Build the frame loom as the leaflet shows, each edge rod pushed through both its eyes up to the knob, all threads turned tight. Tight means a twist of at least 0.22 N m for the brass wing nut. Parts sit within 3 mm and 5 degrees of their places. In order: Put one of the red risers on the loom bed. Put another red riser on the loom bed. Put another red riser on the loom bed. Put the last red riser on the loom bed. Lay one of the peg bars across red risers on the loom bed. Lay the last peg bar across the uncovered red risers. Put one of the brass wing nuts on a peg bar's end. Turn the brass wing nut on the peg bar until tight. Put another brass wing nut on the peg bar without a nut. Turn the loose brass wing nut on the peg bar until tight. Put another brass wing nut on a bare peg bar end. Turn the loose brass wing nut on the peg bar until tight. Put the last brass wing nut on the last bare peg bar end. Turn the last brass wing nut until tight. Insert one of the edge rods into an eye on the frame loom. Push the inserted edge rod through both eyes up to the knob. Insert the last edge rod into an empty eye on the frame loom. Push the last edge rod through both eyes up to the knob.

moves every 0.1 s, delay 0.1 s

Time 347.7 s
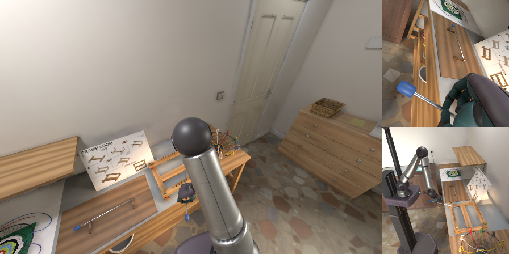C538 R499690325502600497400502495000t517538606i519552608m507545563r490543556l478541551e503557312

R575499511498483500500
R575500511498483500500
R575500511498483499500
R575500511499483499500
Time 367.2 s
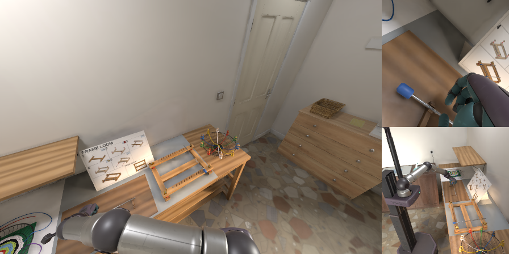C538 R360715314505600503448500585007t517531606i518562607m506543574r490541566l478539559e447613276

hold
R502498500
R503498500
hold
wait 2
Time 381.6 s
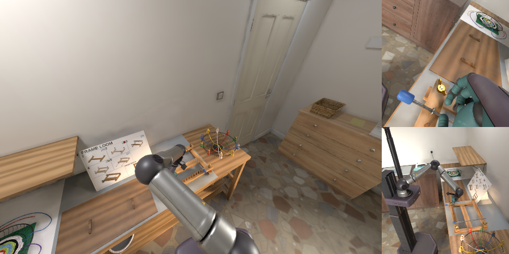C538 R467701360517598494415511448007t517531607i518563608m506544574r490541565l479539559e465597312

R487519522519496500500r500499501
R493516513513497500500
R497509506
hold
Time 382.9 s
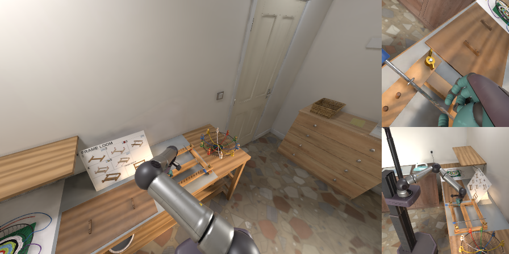C538 R460713370518598509424520439007t517531607i518563608m506544574r490540566l479539559e463607313

hold
hold
Rt500505500i500495500
hold
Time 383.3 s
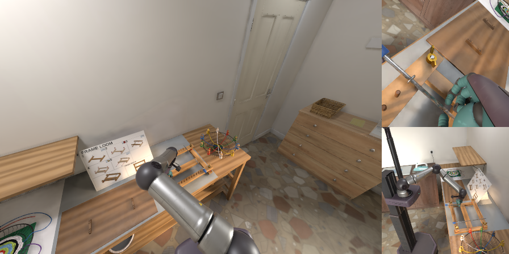C538 R459714370518598509424520438007t517531607i518562608m506544574r490540566l479539559e463608314

Ri501495500
Ri501495500
Rt500501500i501495500
Rt500501500i500495500
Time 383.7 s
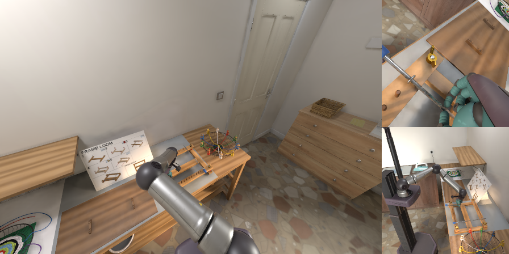C538 R459714370518598509424520438000t517536607i519556608m506544574r490540566l479539559e463608314

Rt500498499i500499499
Rt500501498i500498497m500500498r500501498l500500499
Rt501502498i501497497m500500497r500500497l500500497
Rt501503498i501496498r500500497
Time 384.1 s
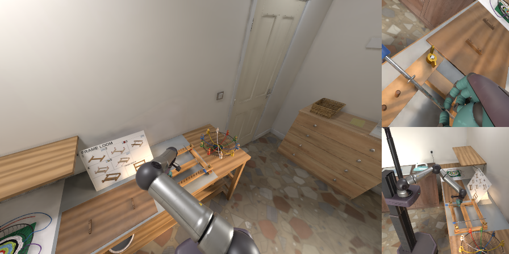C538 R459714370518598509424520438000t517536606i519554607m506544573r490540565l479539559e463608314

Rt500502499m500500497r500500497
Rt500503499m500500497r500500497l501501498
Rm500500497r500500497l501501498
Rm500500497r500500497l501501498
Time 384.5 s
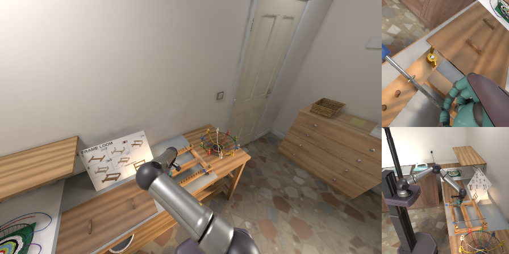C538 R459714370518598509424520438000t518536605i520553607m506544569r490540562l479540555e463608314

Ri500497499m500500497l500500498
R503498497m500500497r500501498l500500498
R507495492501500501500
R509491489505501503500
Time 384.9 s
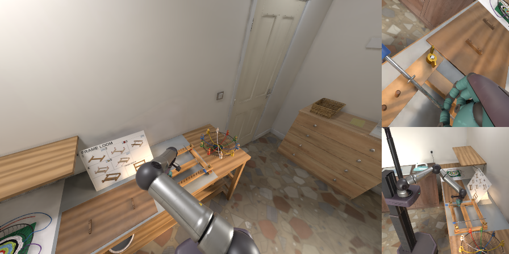C538 R460714369518598509424520438000t517536605i519553607m506544566r490541559l479540553e463607313

R509488489511502507500m500501499r500501499l500501499
R507487491516503511500
R507487494518504513500
R506489495516504511500
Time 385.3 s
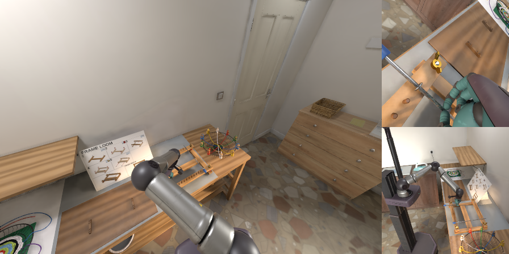C538 R462711367511597521421521442000t517536606i519553607m506545565r490542558l478541552e462598308

hold
hold
hold
R501499500
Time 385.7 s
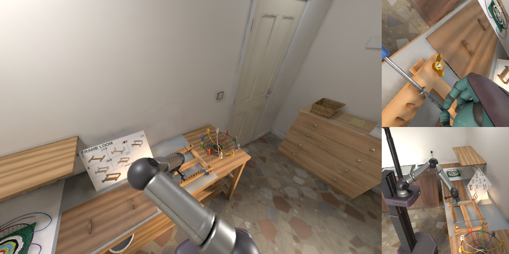C538 R462709367504595531418521447000t517536606i519553607m506545565r490542558l478541552e463594307

hold
hold
hold
R499498503
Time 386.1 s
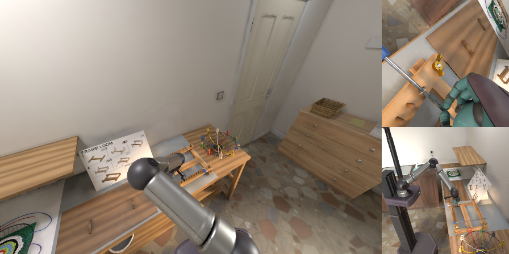C538 R462709367504595531418521447000t517536606i519553607m506545565r490542558l478541552e463594307

R496498508
R494498511
R493499513
R493499512
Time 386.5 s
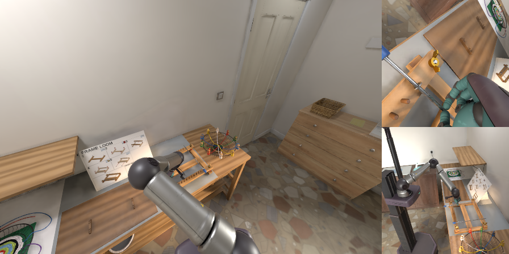C538 R460708370504595531418521447000t517536606i519553607m506545565r490542558l478541552e463595308

R493499511
R494499510
R494499510
R494499511e499509504
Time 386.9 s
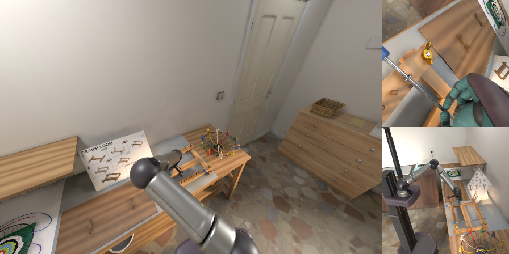C538 R458708374504595531418521447000t517536606i519553607m506545565r490542558l478541552e463596309

R492498514
R490499515
R490499515
R493499511
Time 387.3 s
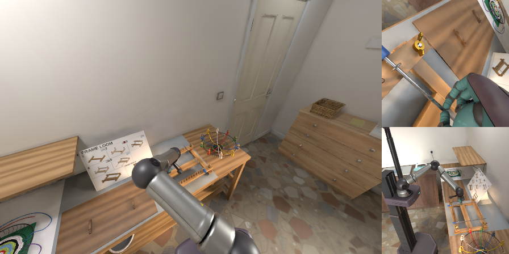C538 R455709378504595531418521447000t517536606i519553608m506545565r490542558l478541552e463600311

R497499506501500501500
hold
hold
hold
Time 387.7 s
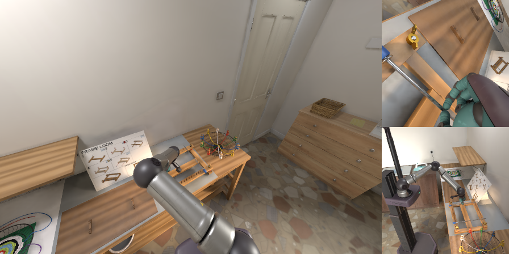C538 R454709380504595532418521447000t517536606i519553608m506545565r490542558l478541552e464600312

R501499499500500500500t501503499
Rt500501500i500499500
Rt500499500i500501500
Rt500496501i500503500
Rt500494501i499505500
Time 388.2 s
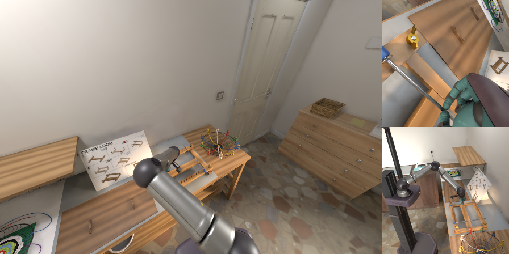C538 R454709380504595532418521447000t517536606i519553608m506545565r490542558l478541552e464600312

Rt500494500i499509500m500500502r500500503l500500502
Rt500498500m500497505r500500504l500500503
Rm500499504r500499503l500499504
R502498499t500501500m500500506r500500502l501498505
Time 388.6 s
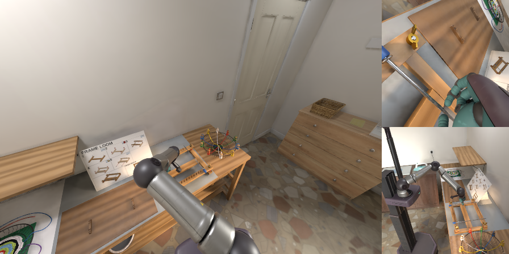C538 R454709380504595532418521447007t517530606i518562608m506543568r490541561l478541554e464600312

R502493499m500501505r500500502l501498503
R502486499r500500502l501499503
R501473499m500500502r500500502l500500502
R502461498m500500501r500500502
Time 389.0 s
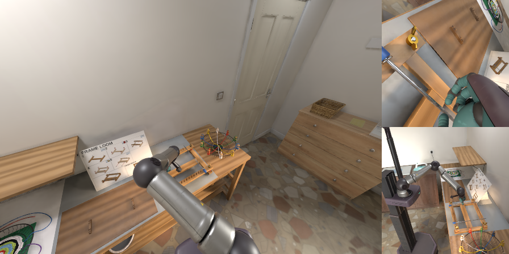C538 R454706380504595532418521447007t517531606i518563608m506544573r490541563l479539559e464598311

R506450490m500500501l500500501
R513448479r500499502
R521455465
R528467453e503461466
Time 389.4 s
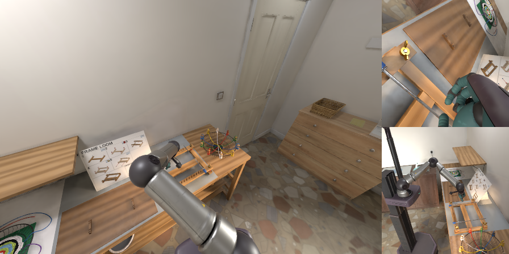C538 R456691376504595532418521447007t517531606i518563608m506544574r490540565l479539560e465585303

R533476446e504464464
R534481443
R535482443
R534484445
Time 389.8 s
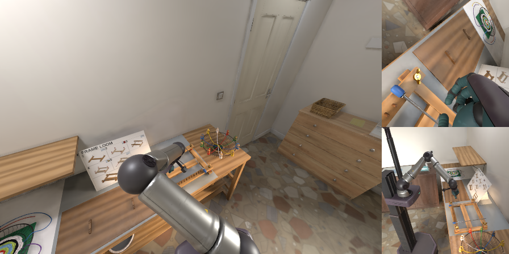C538 R466683360503595532418521447007t517531606i518563608m506544574r490540566l479539560e467573292

R529486453
R522490463
R514494477
hold
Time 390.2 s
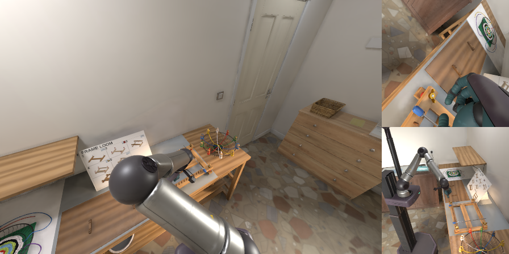C538 R474678345503595532418521447007t517531606i518563608m506544574r490540566l479539560e471565284

hold
R502499499
hold
hold
